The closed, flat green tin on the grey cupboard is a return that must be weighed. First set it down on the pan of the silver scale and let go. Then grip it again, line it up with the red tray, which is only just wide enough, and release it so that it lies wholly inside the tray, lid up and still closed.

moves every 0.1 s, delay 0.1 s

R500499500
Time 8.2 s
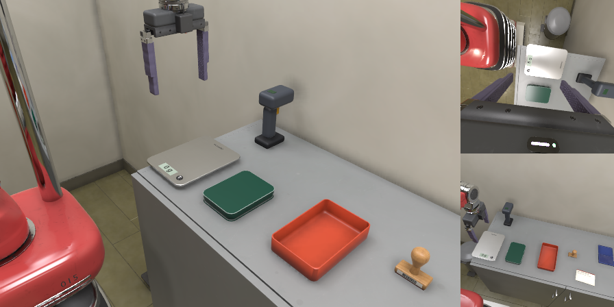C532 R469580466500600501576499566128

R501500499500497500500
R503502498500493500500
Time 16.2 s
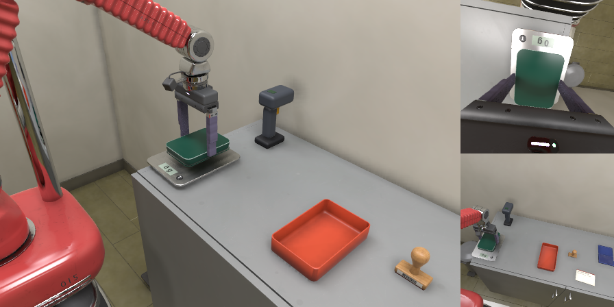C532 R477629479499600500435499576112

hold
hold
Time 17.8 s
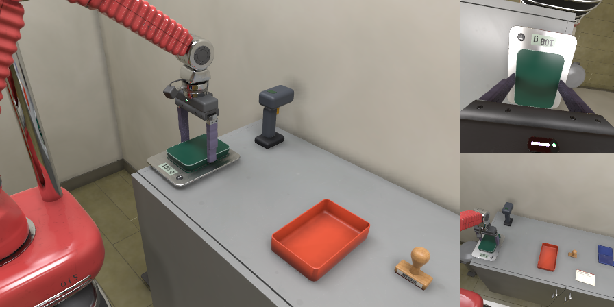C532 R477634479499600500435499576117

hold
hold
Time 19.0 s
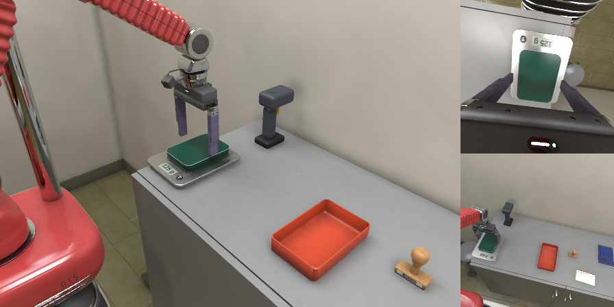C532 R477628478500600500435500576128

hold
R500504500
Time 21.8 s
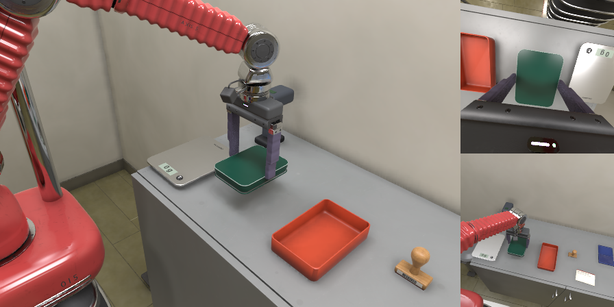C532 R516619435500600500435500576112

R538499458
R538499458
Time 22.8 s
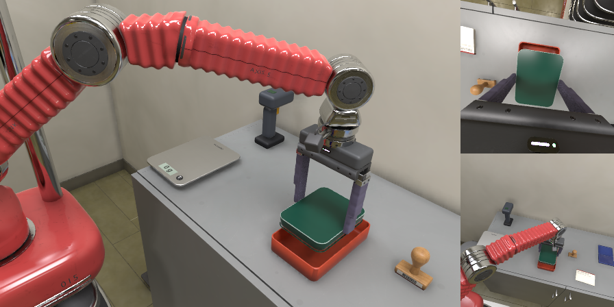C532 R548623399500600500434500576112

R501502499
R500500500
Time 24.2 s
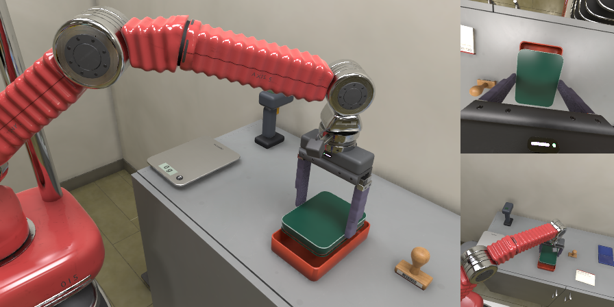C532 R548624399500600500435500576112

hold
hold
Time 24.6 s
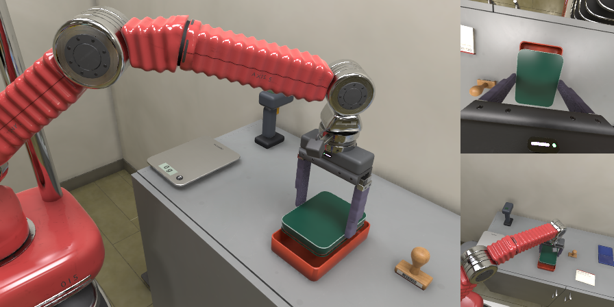C532 R548624399500600500435500576112

R499501500
R500503500
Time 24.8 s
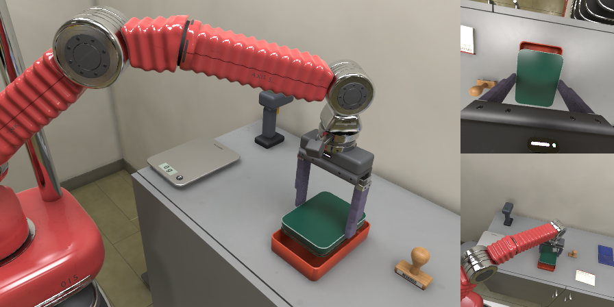C532 R548625399500600500435500576112

R500504500
R500504500
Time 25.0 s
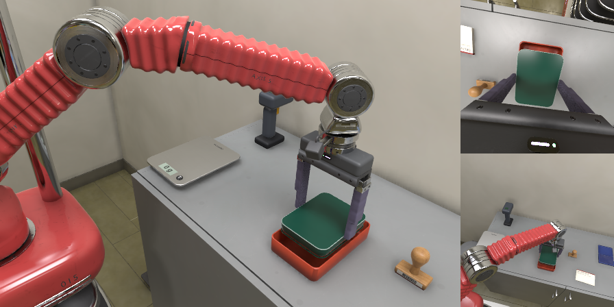C532 R548626399500600500435500576112

R500504500
R500505501
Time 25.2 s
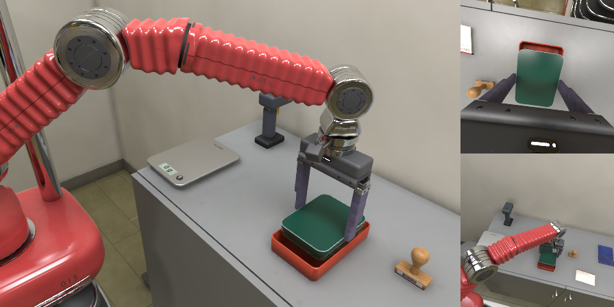C532 R548627399500600500435500576112

R499504501
R499504500
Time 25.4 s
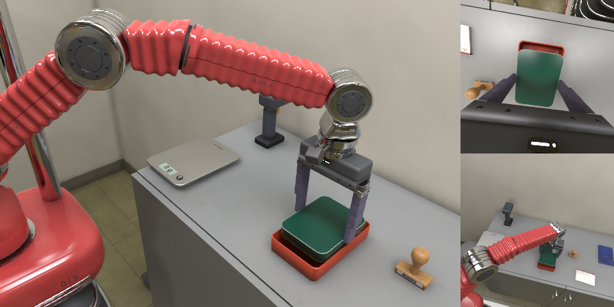C532 R548629399500600500435500576112

R500503500500499500500
R500504500
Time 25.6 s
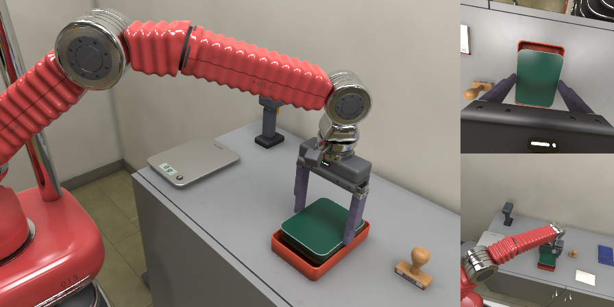C532 R548630399500600500434500575112

R500503500
R500503500
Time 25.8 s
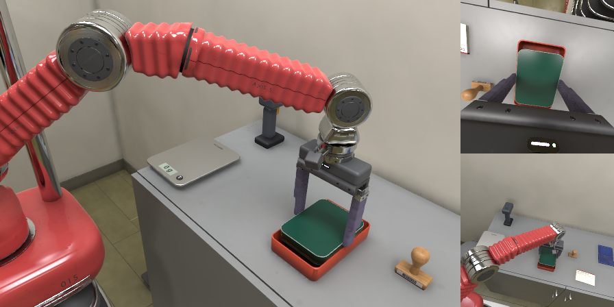C532 R548631399500600500434500575112

hold
R500498500
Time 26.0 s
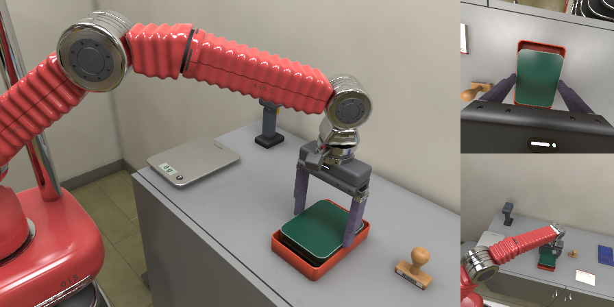C532 R548631399500600500434499575112

hold
hold
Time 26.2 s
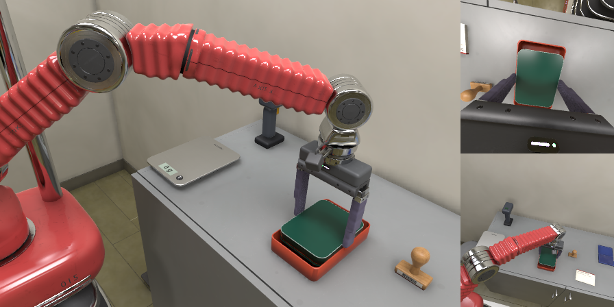C532 R548631399500600500434500575112

hold
hold
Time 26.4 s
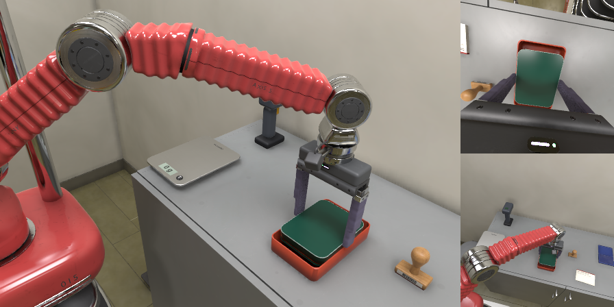C532 R548631399500600500434500575112

hold
hold
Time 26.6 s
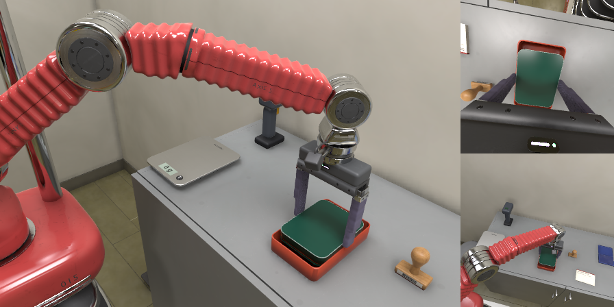C532 R548631399500600500434500575112

R500498500500500500516
hold
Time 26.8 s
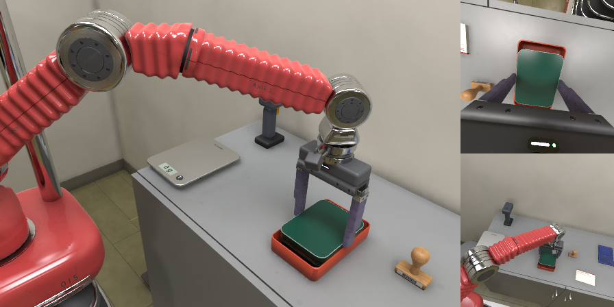C532 R548631399500600500434500575112

hold
hold
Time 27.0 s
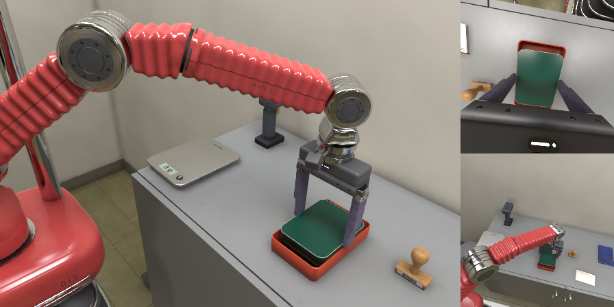C532 R548630399500600500434500575116

hold
hold
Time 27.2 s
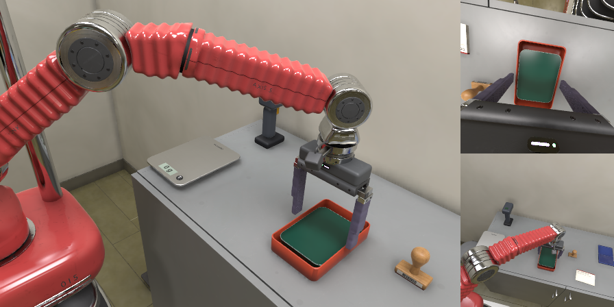C532 R548630399500600500434500575128

R499497501
R499491501
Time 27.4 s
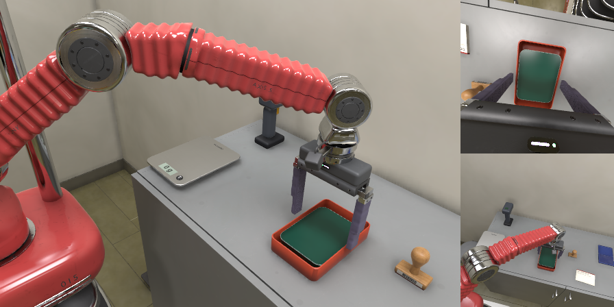C532 R548630399500600500434500575128

R497483500
R491472500
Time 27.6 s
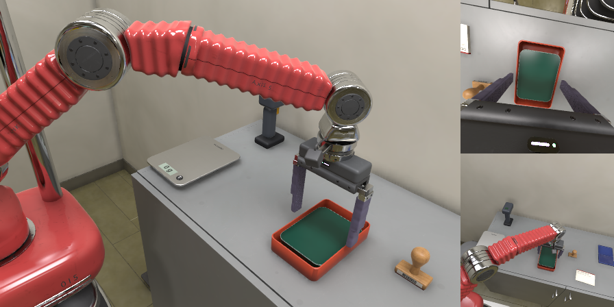C532 R548627399500600500434500575128

R484462501
R476455502
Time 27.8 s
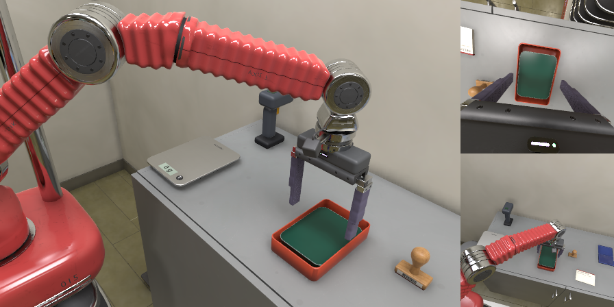C532 R544620399501600500434501575128

R470455501
R468458501
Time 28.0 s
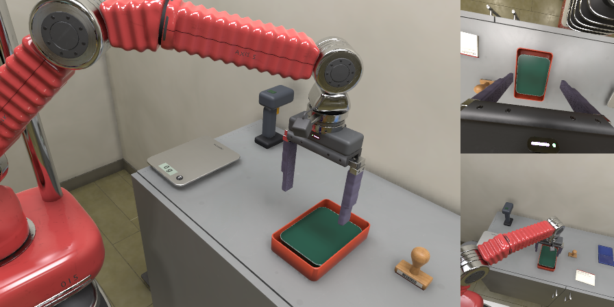C532 R538610400501600500434501575128

R471463501
R477472501
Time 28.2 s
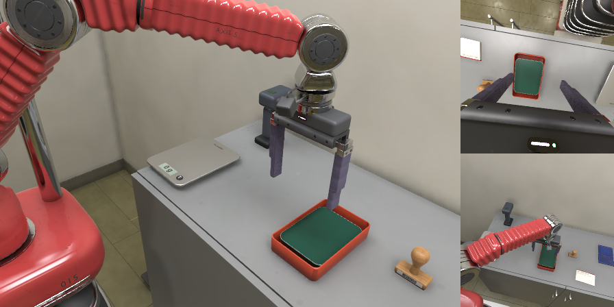C532 R532603400501600500434501575128

R485481501
R492491501
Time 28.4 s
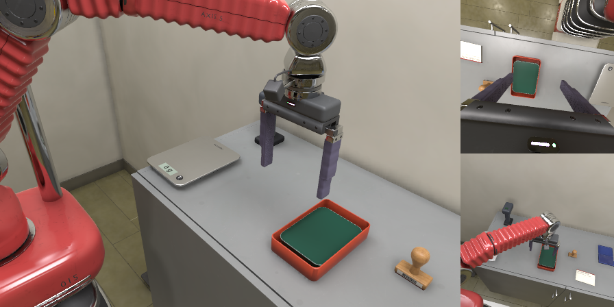C532 R529599400501600500434501575128

hold
hold
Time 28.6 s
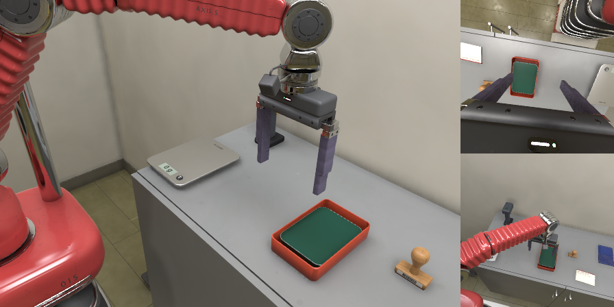C532 R528598400501600500434500575128

hold
hold
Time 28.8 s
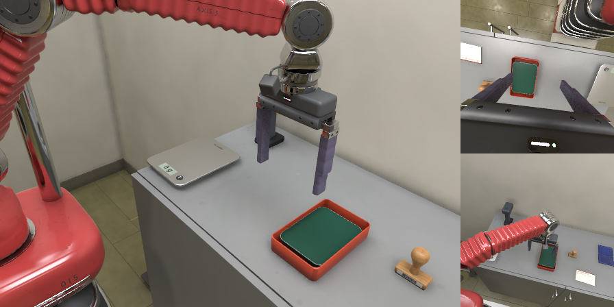C532 R528598400500600500434500575128

hold
hold
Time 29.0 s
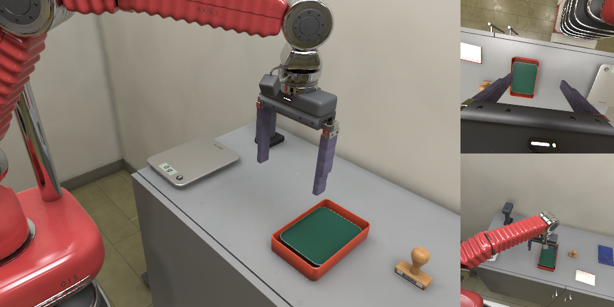C532 R528598400500600500434500575128

hold
hold
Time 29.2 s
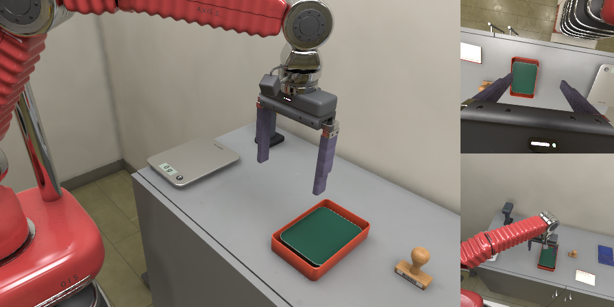C532 R528598400500600500434500575128

done
